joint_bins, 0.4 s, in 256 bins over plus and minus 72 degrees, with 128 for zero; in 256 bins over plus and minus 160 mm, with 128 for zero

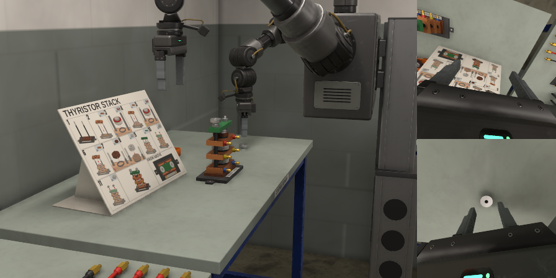R joints 103 52 -125 117 -64 -4 -48, 436 -367 64, -1 0 -100, 34 -94 0, 48. L joints 143 39 -130 118 -70 34 161, 449 310 328, 0 0 -100, 0 100 0, 110. Torso joints 749. Base. Camera -77 1575 487, 31 -92 -22, -95 -32 0

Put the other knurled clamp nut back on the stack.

124 129 131 126 127 127 126 112 128 128 128 128 128 128 128 255 129 128 128 128
